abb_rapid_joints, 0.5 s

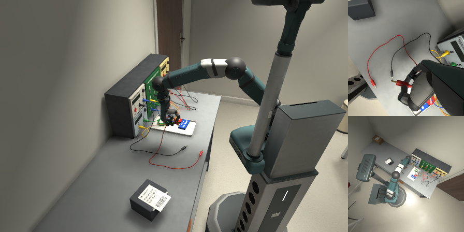R joints -69 40 73 82 -7, 224 467 160, -21 -75 -62, 13 61 -78, 2, tips 18 34 106, 19 57 107, 6 45 62. Torso joints 620. Base. Camera -669 672 857, 80 -17 -58, -20 -98 0
MoveAbsJ [-69.3,39.6,73.2,81.7,-6.6], vmax, fine, tool0;
g_MoveTo 1.9;
Set_thumb [18.2,33.9,106.4];
Set_index [18.7,56.7,107.3];
Set_middle [6.2,44.8,62.3];
Set_torso [619.9];
Set_base [0.0,0.0,0.0];

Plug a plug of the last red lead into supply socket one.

MoveAbsJ [-66.7,32.1,80.2,70.3,27.8], vmax, fine, tool0;
g_MoveTo 0.0;
Set_thumb [19.1,44.0,101.4];
Set_index [20.6,46.5,102.2];
Set_middle [6.2,44.8,62.2];
